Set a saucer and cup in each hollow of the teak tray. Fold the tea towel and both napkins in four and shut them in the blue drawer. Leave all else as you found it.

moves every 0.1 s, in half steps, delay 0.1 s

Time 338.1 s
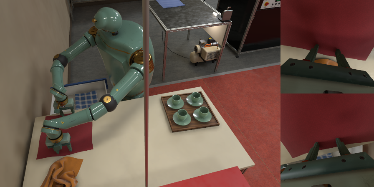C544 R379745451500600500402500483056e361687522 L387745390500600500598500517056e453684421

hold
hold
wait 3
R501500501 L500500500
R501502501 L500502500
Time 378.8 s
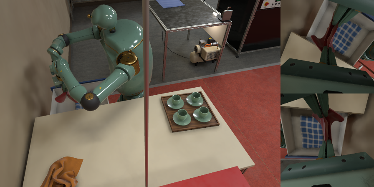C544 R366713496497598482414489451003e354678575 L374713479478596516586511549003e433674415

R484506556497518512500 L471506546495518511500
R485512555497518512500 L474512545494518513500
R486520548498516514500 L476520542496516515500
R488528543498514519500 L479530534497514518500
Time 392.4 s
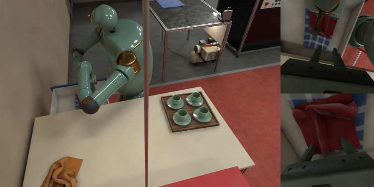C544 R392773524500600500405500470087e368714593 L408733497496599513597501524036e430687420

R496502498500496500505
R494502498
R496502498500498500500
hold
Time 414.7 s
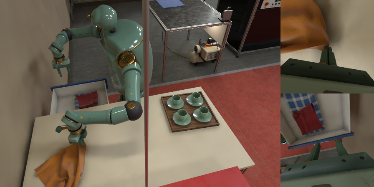C544 R359722526500600499403500476048e354679598 L412737398500600500519500598002e485675400

L504496552501502498500
L501498553
L497498553503502499500
L495498552503504499500
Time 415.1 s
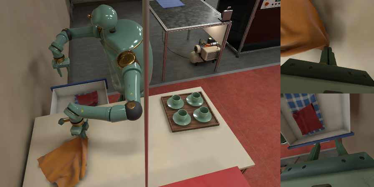C544 R359722526500600499403500476048e354679598 L413737409500600500520500598002e485675400

L493500551500504500500
L491502551500504500500
L491502551500504500500
L490500553500504500500
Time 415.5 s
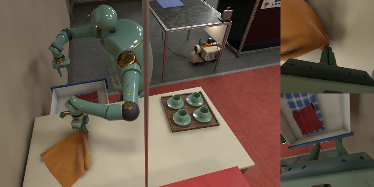C544 R359722526500600499403500476048e354679598 L411737418500600501522499597002e482676400

L493500551500504500500
L492500553500504500500
L491500551500504500500
L491502546502504501500
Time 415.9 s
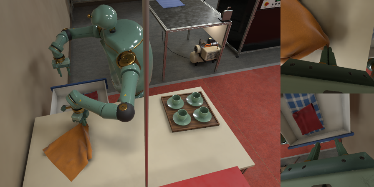C544 R359722526500600499403500476048e354679598 L409737431500600500525500597002e476678400

L493502541502504501500
L497500533
L496498524500502500500
L499500513
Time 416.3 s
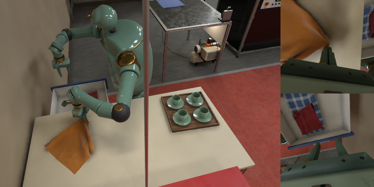C544 R359722526500600499403500476048e354679598 L408737438500600501527499596002e471679401

hold
hold
hold
hold
B500500506
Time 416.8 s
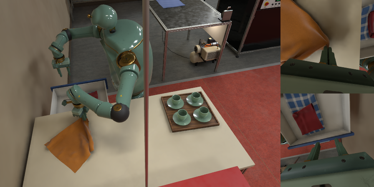C544 R359722526500600499403500476048e354679598 L407738440500600501528499596002e470680401

B500500518
B500501532
B500501544
B500501555
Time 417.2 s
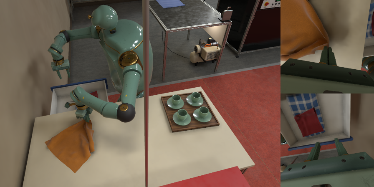C544 R360722518500600499405500470048e351679592 L415737435500600501521499598002e477680401

B500501563
B500501571
B500501575
B500501576
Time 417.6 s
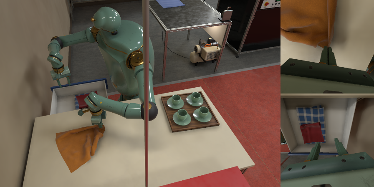C544 R368722495500600499412500452048e345679567 L437738425500600501502499600002e503680403

B500502575
B500502571
B500501565
B500501557
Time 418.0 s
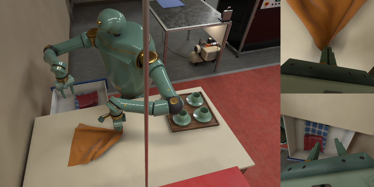C544 R379722474500600499423500436048e343679537 L461738419500600501483499598002e534680411

B500501546
B500500535
B500500522
B500500509
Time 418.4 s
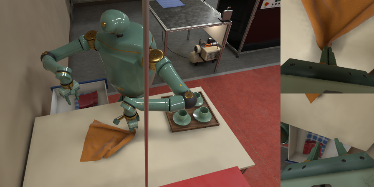C544 R391722460500600499434500425048e345679517 L480738417499600501468499595002e552680421

hold
hold
R512502493500496500500
R526506482500494500500
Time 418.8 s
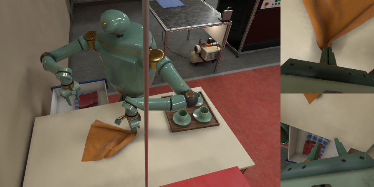C544 R391722459500600499435500424048e345679515 L481738418500600501467499594002e554680422

R539512472500490500500
R546514465500488500500
R552514462500486500500
R552514462500486500500
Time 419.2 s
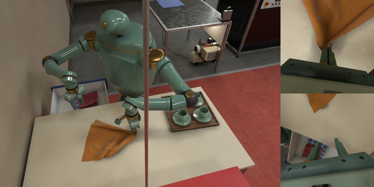C544 R400725453500600500441500419048e351681507 L481738417500600501467499594002e554680422

R552514462498488501500e543520455
R552516462498488501500
R552516462500486500500
R553514463499486498500
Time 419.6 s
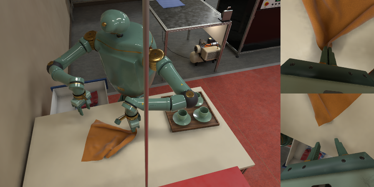C544 R410728446500600500448500415048e360684497 L481737417500600501467499594002e554680422

R547512466497488499500
R542512470498490501500
R534510475500492500500
R523506484499494498500
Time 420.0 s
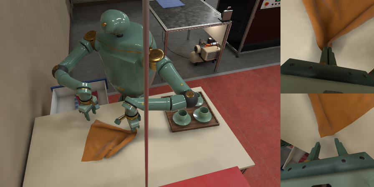C544 R421732437500600500457500410048e370686489 L481737417500600501467499594002e554680422

R511502491497496499500
hold
hold
hold
R500510500500498500500e504514502
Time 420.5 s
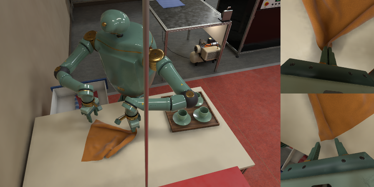C544 R424732436500600500459500409048e373687488 L481738417500600501467499594002e554680422

R500520500500496500500e507524503
R500532500500494500500
R499538498500494500500
R502536499500496500500
